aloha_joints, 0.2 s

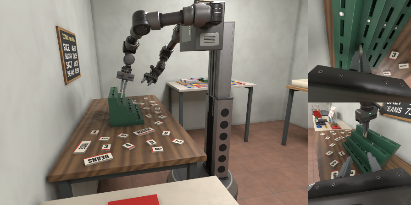R joints 26 60 -84 115 15 3 -161, 407 -171 195, 52 80 -28, 84 -42 34, 46. L joints 89 -7 -124 73 -64 -8 -93, 579 40 186, 26 15 -95, -96 -4 -27, 7. Torso joints 920. Base. Camera 520 1291 419, -11 -96 -25, -99 13 -4
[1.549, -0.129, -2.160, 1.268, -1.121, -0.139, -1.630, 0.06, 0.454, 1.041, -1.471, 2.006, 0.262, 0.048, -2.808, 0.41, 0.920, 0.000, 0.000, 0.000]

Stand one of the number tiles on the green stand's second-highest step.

[1.545, -0.132, -2.162, 1.261, -1.118, -0.139, -1.632, 0.00, 0.454, 1.041, -1.471, 2.006, 0.263, 0.048, -2.808, 0.41, 0.920, 0.000, 0.000, 0.000]
